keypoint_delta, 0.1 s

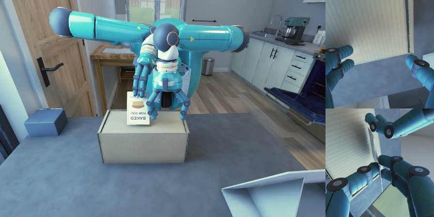R -71 260 545, -14 69 -71, -5 -72 -69, 0, tips 0 -8 145, 12 5 147, -12 7 147. L 29 304 482, 7 100 -6, 98 -8 -20, 77, tips 0 47 146, 12 -46 146, -12 -47 147. Base. Camera 498, 2 50 86, 100 -4 0

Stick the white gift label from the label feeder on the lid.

R500500499500501501500502501t500504499i500496498m500497499 L501500500495501501503500499t500500500i500500500m500500500 B500500500
